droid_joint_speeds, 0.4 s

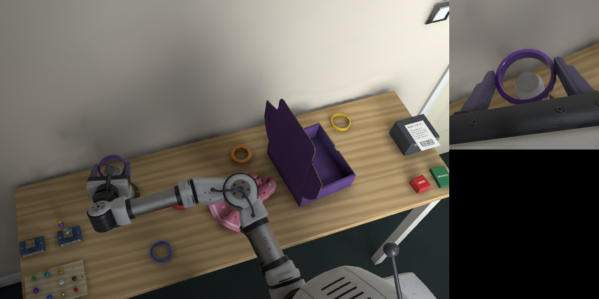R joints -3 107 -96 88 -137 96 100, 822 377 203, 90 -16 -41, -19 -98 -2, 85. Torso joints 556. Base. Camera 77 261 1359, 52 -17 -84, -28 -96 2

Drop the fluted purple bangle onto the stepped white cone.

[-0.01, -0.11, -0.14, 0.04, -0.08, -0.04, 0.14, 0.34, 0.000, 0.000, 0.000, 0.000]
